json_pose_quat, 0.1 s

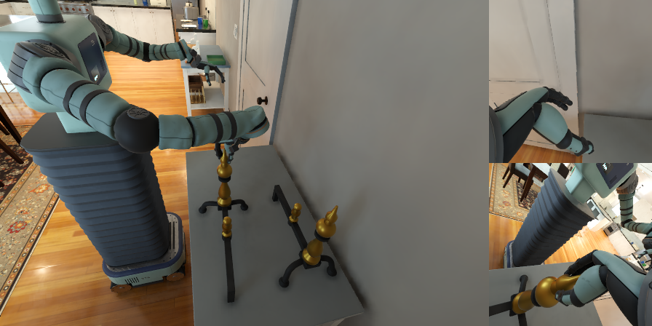R 454 -286 1077, 0 0 -100, -58 81 0, 27, tips 13 19 105, 17 58 106, 4 58 105. L 500 202 1158, 32 -56 -76, -87 -50 0, 69, tips 13 1 104, 18 -81 106, 3 -80 106. Base. Camera 350 -865 1552, 22 73 -64, 97 -24 6
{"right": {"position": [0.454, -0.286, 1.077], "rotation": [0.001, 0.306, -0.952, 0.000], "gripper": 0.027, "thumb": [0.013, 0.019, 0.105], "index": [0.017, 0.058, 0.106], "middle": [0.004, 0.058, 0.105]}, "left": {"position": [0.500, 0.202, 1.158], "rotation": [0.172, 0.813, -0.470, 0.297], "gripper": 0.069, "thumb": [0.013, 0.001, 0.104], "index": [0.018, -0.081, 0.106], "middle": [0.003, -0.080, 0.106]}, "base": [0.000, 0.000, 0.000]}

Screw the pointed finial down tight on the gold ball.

{"right": {"position": [0.454, -0.286, 1.076], "rotation": [0.001, 0.287, -0.958, 0.002], "gripper": 0.012, "thumb": [0.013, 0.018, 0.105], "index": [0.017, 0.057, 0.105], "middle": [0.004, 0.055, 0.105]}, "left": {"gripper": 0.070, "thumb": [0.013, 0.002, 0.104], "middle": [0.003, -0.081, 0.106]}}
